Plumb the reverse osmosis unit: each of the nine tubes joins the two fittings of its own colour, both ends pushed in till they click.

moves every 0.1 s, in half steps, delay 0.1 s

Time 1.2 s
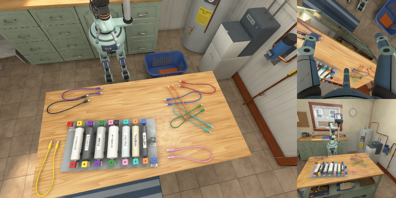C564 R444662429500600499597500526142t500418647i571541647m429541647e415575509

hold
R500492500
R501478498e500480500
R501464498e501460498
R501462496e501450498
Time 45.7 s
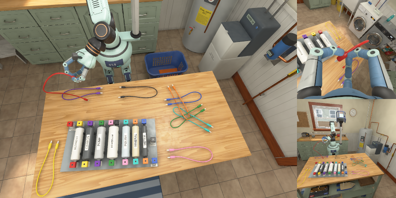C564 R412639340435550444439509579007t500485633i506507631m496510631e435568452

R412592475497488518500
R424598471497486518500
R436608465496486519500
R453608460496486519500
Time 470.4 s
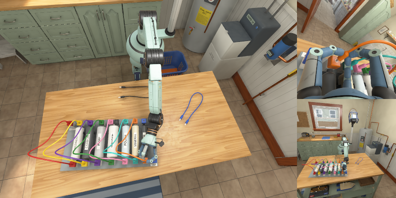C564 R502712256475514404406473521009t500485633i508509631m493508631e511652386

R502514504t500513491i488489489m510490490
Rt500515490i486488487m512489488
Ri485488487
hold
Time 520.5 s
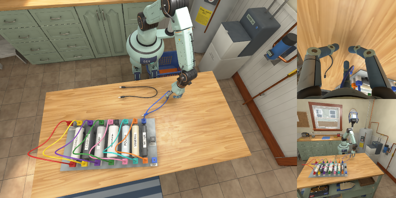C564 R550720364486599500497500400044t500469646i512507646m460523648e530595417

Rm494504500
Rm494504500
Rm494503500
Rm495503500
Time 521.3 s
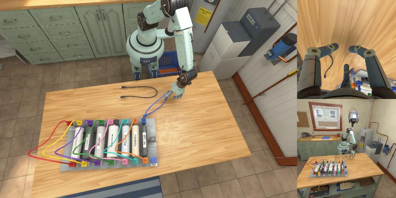C564 R550720364486599500497500400056t500468647i513508647m447531648e530595417

Rm498501500
Rm498501500
hold
Rm498501500
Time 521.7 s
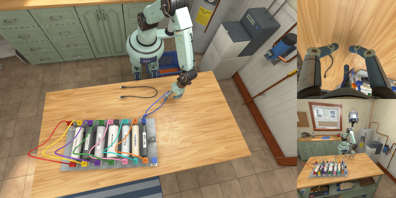C564 R550720364486599500497500400058t500468647i513508647m444532648e530595417

hold
Rt500493496i487492486m501500499
Rt500493494m501500499
Rm501499499
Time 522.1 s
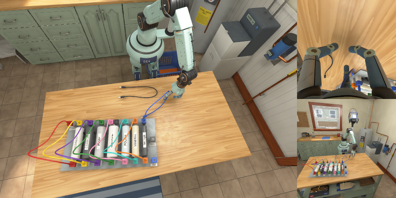C564 R550720364486599500497500400058t500466646i510506644m443533648e530595417

R497500500t500501495m502499499
R497498500t500504495m503498500
Rm504498500
Rt500502497m504498500
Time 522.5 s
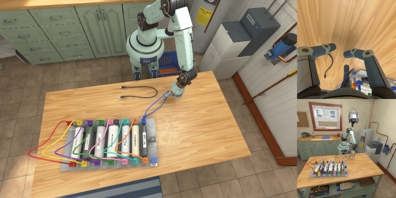C564 R550720364486599500497500400050t500464638i500500633m445531647e530595417

R497498500t500502497m504498500
Rt500502497m504498500
Rm504498500
R498498499t500497503m504498500
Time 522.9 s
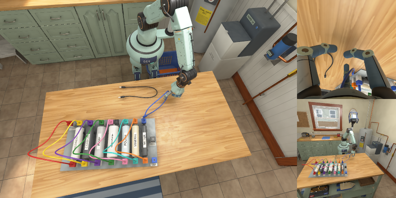C564 R549719364486599500497500400045t500467634i500500633m450529647e530595418

Rm504498500
R497498500m504498500
R494494498501496498500m504497500
R490488497501490498500m504497500
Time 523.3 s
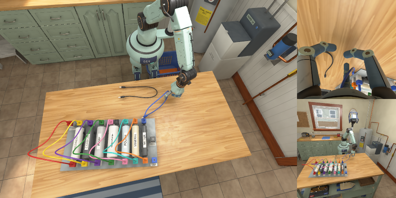C564 R549719364486599500497500400044t500464637i500500633m454527647e530594418

R480474493501480496500m504498500
R470464487502472491500m505498500
R462454484503466490500m505498500
R459450482503460490500m504498499
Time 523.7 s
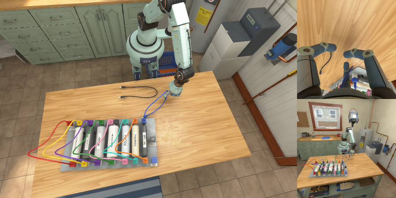C564 R544713362491600499514501401040t500464637i500500633m459524647e523590421

R460448480503458490500m504497497
R458446479504458488500m504497496
R460448480504458488500m505497494
R460450480504458488500m505498494
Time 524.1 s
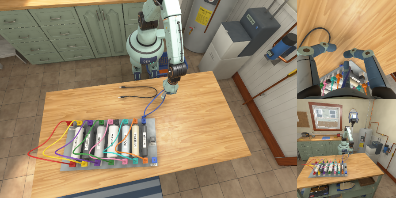C564 R536703358498600500540501408036t500464637i500500633m464521644e517586424

R463450483502456484500m504498494
R470452487499454477500m504498494
R480458493496448465500m504498494
R490466500494442454500m504498496
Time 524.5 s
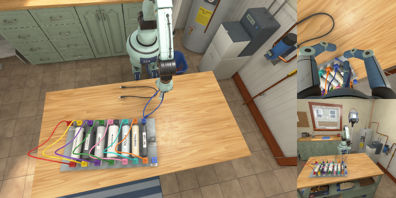C564 R529692354510599502567495426031t500464637i500500633m470517636e511583426

R498470503493438442500m504498498
R502472504492436437500m504498500
R505472504492434437500m505498500
R506474505492434437500m505498500
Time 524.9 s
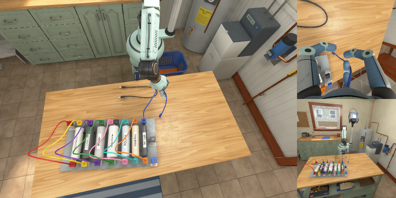C564 R528684355545589511584462462028t500464637i500500633m474515633e502585423

R508476506494438438500m505497500
R508482503493446445500m505497500
R508492503494458461500m505497500
R503506502494474478500m505498500
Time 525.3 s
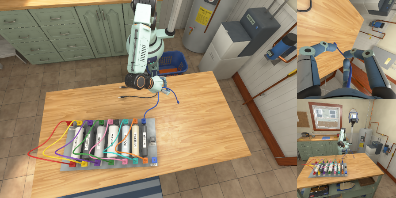C564 R531678357569564533568427500023t500464637i500500633m480511633e497595411

R500526497490488497500m505498500
R493546490484496515500m505498500
R489560484478500526500m505498500
R487566480476500532500m505498500
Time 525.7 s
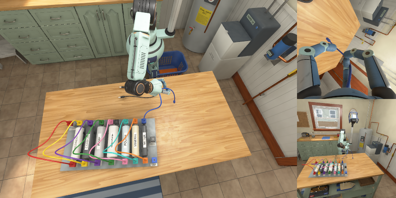C564 R530685355565567535566427516018t500464637i500500633m486508633e497599408

R485568479474500535500m505497500
R485568479471500536500m505497500
R490570480472498534500m505497499
R494570481473498533500m506497499
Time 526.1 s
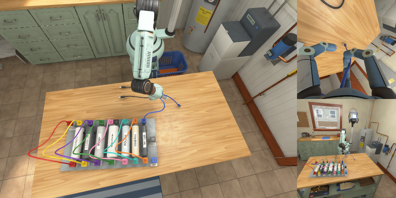C564 R527699351549584522580446527016t500464637i501499633m490506634e500597409

R503570482476500532500m506497499
R509568484479500529500m506497498
R516570485481500526500m507496498
R520570487481500523500m507496498
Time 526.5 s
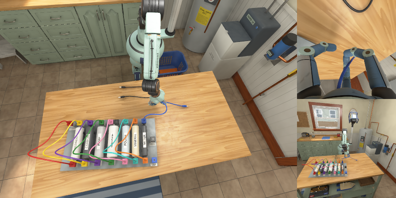C564 R527714347529596506589471536016t500464637i503499634m492504635e506598409

R520564487482500521500t500501500m505497498
R517554490486500519500t500505496i493500496m506497495
R512540494489500514500t500507496i496502498m506497497
R505522496494500508500
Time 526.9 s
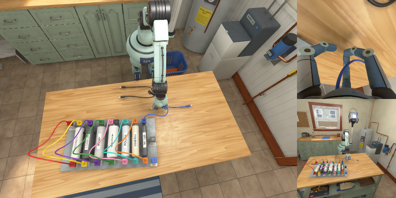C564 R530728344513599494592490539014t500466636i504498634m494503635e513602406

R501508498
R501502498499500502500
hold
hold
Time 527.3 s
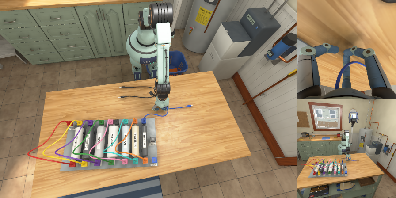C564 R531731343510599491592495539011t500471633i505498634m495503636e515603405

Rt500496501i494501497m505497496
Rt500499500i491500494m508495493
Rt500502499i489498492m511494491
Rt500504499i489498492m511494491
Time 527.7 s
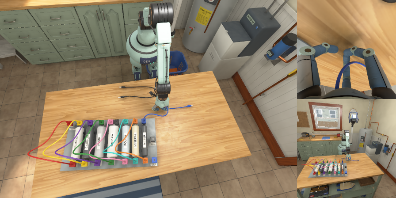C564 R531731343509599491592495539012t500469634i505498634m495503635e515603406

hold
Ri490501494
Ri493504498
Ri496505501
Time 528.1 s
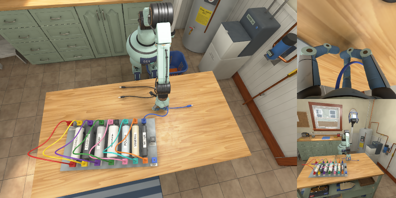C564 R531731343509599491592495539011t500473633i497491626m498503634e515603406

hold
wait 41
Rt500499501i501506504m506495495
Rt500493507i516514513m491503505
Rt500485512i535525520m470515512
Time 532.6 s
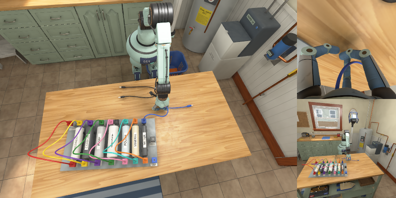C564 R531731343509599491592495539011t500472633i497492626m498504634e515603406

Rt500482511i544528518m461519511
Ri533522509
hold
Rt500498501m494504500
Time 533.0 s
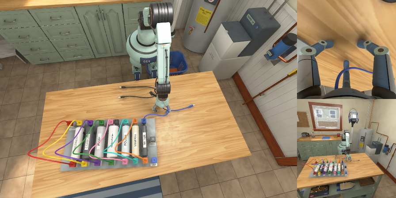C564 R531731343509599491592495539076t500454646i540522647m460523647e515603406

hold
Rt500499500i501501500
Rt500498500
hold
Rt500499500
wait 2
R500498500
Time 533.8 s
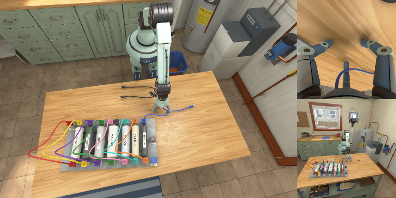C564 R531731343509599491592495539081t500451646i542524647m458524646e515603406

R504494498
R512488497
R523478492
R531468488
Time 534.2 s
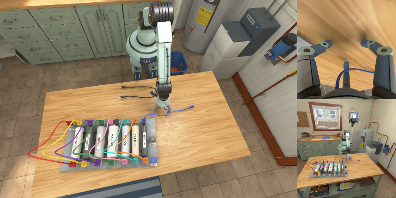C564 R534728342509599491592495539081t500451646i542524647m458524646e516602406

R536462485
R537460483
R537464480
R535470473
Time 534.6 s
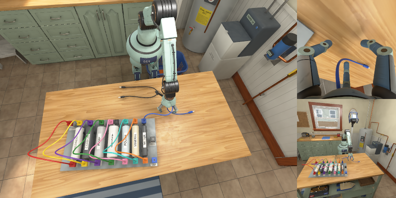C564 R541721339509599491592495539081t500451646i542524647m458524646e518601408

R531480465
R531488458
R530496453
R528498449
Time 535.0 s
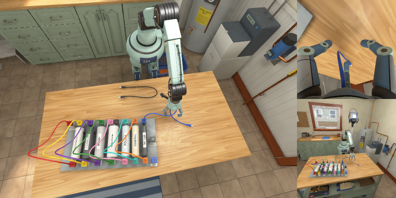C564 R548716331509599491592495539081t500451646i542524647m458524646e521604406

R525498449
R521498451
R516500455
R513500460
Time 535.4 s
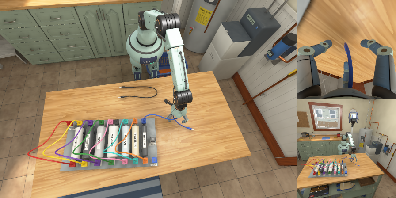C564 R553716321509599491592495539081t500451646i542524647m458524646e524613401

R509500464
R505502474
R502502484
R502500491
